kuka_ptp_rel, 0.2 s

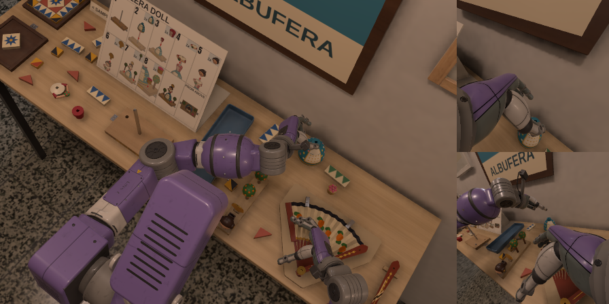R joints 56 52 4 124 -88 80 -139, 443 -174 155, -18 68 -71, 97 26 0, 96, tips 15 -12 123, 21 106 124, 4 106 125, -13 107 122. L joints 114 8 -72 73 24 -76 128, 738 -58 169, 57 -51 -64, -67 -74 0, 39, tips 15 -10 125, 15 -84 126, 6 -44 75, -10 -40 67. Torso joints 344. Base. Camera 6 -203 1383, 40 22 -89, 58 -81 6

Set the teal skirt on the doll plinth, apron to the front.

R: PTP_REL {A1 0.02, A2 -0.07, A3 -0.08, A4 -0.45, A5 0.05, A6 0.01, A7 -0.37}
L: PTP_REL {A1 0.02, A2 -0.38, A3 -0.07, A4 -0.74, A5 0.00, A6 0.31, A7 -0.15}
L: GRIP(39.4)
SET_base({forward 8.2, left -12.3, turn_left -0.02})
